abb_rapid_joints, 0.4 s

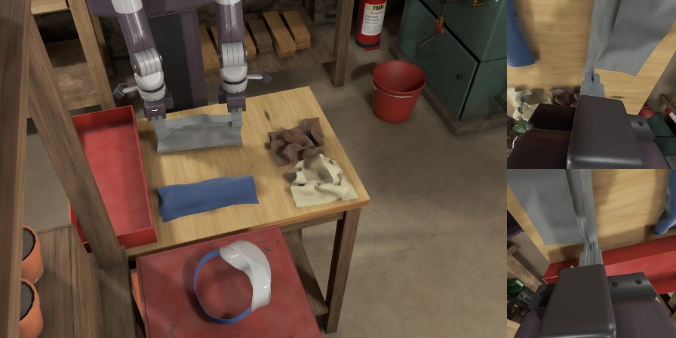R joints -15 46 32 78 -1 23 -71, 471 -82 886, 1 0 -100, 100 -7 1, 2. L joints -8 62 0 95 0 21 -90, 496 128 883, 2 -1 -100, -99 14 -2, 3. Torso joints 807. Base. Camera 1572 -67 1874, -66 15 -74, 24 97 -3
T_ROB_R: MoveAbsJ [-14.7,45.6,31.7,78.3,-0.7,23.5,-70.9], vmax, fine, tool0;
T_ROB_R: g_MoveTo 1.9;
T_ROB_L: MoveAbsJ [-7.9,62.5,0.5,94.8,0.4,20.8,-90.5], vmax, fine, tool0;
T_ROB_L: g_MoveTo 2.7;
Set_torso [807.1];
Set_base [0.0,0.0,0.0];

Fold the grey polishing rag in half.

T_ROB_R: MoveAbsJ [-17.4,39.6,37.3,86.6,-3.6,14.7,-64.0], vmax, fine, tool0;
T_ROB_R: g_MoveTo 2.9;
T_ROB_L: MoveAbsJ [-8.2,57.4,4.9,104.6,-1.4,10.4,-88.3], vmax, fine, tool0;
T_ROB_L: g_MoveTo 3.3;
